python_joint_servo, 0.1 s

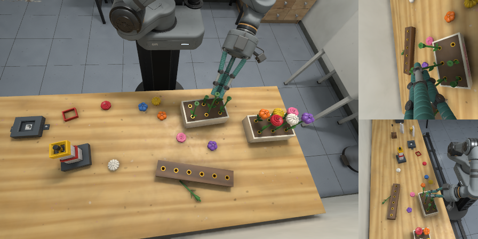R joints 45 -124 38 87 -75 95 131, 444 185 213, 65 -37 -66, -72 -57 -39, 17. Torso joints 712. Base. Camera 764 -32 730, -40 12 -91, 10 99 9
arm.servo_j([0.787, -2.163, 0.662, 1.527, -1.309, 1.655, 2.286])
arm.gripper.move(0.017)
torso.move(0.712)
base.move(0.000, 0.000, 0.000)

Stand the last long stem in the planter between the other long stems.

arm.servo_j([0.734, -2.126, 0.664, 1.579, -1.308, 1.631, 2.344])
arm.gripper.move(0.013)
torso.move(0.711)
